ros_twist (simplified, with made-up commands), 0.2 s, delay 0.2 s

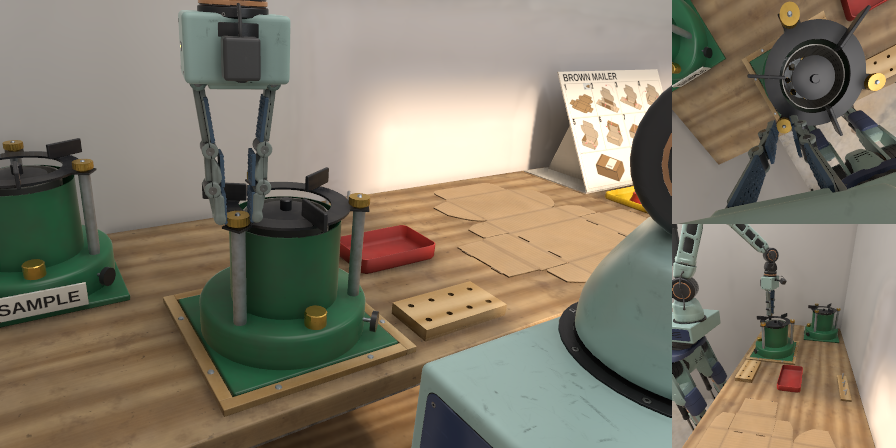R 388 181 200, -1 0 -100, -21 -98 0, 23. Base. Camera -112 361 398, 79 -48 -39, -50 -87 5

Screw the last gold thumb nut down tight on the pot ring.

twist: {linear: {x: 0.000, y: 0.000, z: 0.000}, angular: {x: 0.00, y: 0.00, z: -0.05}}
gripper: {position: 0.010}
cmd_vel: {linear: {x: 0.000, y: 0.000}, angular: {z: 0.00}}
